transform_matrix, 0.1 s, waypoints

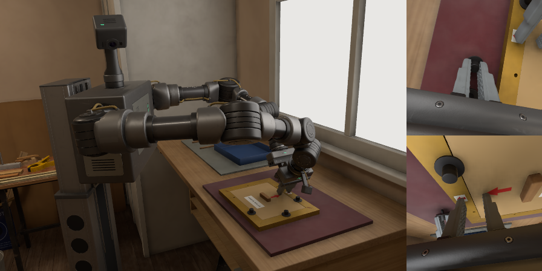R 604 -20 43, -22 50 -83, -90 -43 -2, 26. L 643 70 32, 25 -51 -82, -90 -43 0, 12. Base. Camera 414 -1068 556, -7 96 -28, 100 6 -5
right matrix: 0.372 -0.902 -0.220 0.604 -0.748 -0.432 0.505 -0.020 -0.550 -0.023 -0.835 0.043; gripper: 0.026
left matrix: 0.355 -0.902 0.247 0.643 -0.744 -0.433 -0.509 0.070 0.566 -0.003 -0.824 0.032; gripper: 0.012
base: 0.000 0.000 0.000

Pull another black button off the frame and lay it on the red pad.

right matrix: 0.359 -0.902 -0.241 0.602 -0.754 -0.433 0.494 -0.018 -0.550 0.004 -0.835 0.028
left matrix: 0.357 -0.902 0.244 0.645 -0.744 -0.432 -0.510 0.071 0.565 0.001 -0.825 0.029; gripper: 0.026
base: 0.001 0.000 0.000
